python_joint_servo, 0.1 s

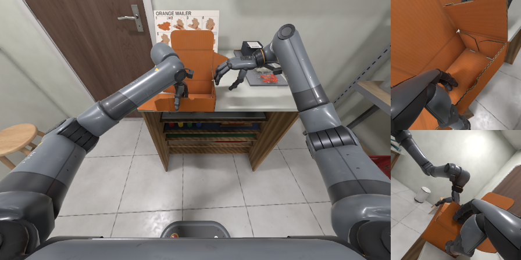R joints 54 39 -14 76 104 -87 -51, 644 -127 916, 3 42 -91, 6 91 42, 52, tips 17 13 124, 27 80 125, 6 82 125, -16 81 121. L joints 60 36 -45 93 56 -92 41, 624 67 831, -28 6 -96, -93 25 28, 78, tips 17 2 124, 28 -92 124, 6 -93 124, -16 -86 121. Torso joints 477. Base. Head 0 50. Camera 125 -1 1227, 64 0 -76, 0 -100 0
right.servo_j([0.946, 0.689, -0.244, 1.328, 1.814, -1.511, -0.897])
right.gripper.move(0.052)
right.move_thumb(0.017, 0.013, 0.124)
right.move_index(0.027, 0.080, 0.125)
right.move_middle(0.006, 0.082, 0.125)
right.move_ring(-0.016, 0.081, 0.121)
left.servo_j([1.053, 0.634, -0.780, 1.630, 0.985, -1.603, 0.721])
left.gripper.move(0.078)
left.move_thumb(0.017, 0.002, 0.124)
left.move_index(0.028, -0.092, 0.124)
left.move_middle(0.006, -0.093, 0.124)
left.move_ring(-0.016, -0.086, 0.121)
torso.move(0.477)
base.move(0.000, 0.000, 0.000)
head.move(-0.001, 0.872)

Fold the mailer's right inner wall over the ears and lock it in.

right.servo_j([0.980, 0.642, -0.270, 1.289, 1.797, -1.500, -0.910])
right.gripper.move(0.054)
right.move_thumb(0.017, 0.012, 0.124)
right.move_index(0.026, 0.081, 0.125)
right.move_middle(0.006, 0.085, 0.125)
right.move_ring(-0.016, 0.082, 0.121)
left.servo_j([1.050, 0.622, -0.792, 1.597, 1.006, -1.615, 0.711])
left.gripper.move(0.076)
left.move_thumb(0.017, 0.001, 0.124)
left.move_index(0.028, -0.091, 0.125)
left.move_middle(0.006, -0.094, 0.125)
left.move_ring(-0.016, -0.087, 0.121)
head.move(-0.003, 0.873)
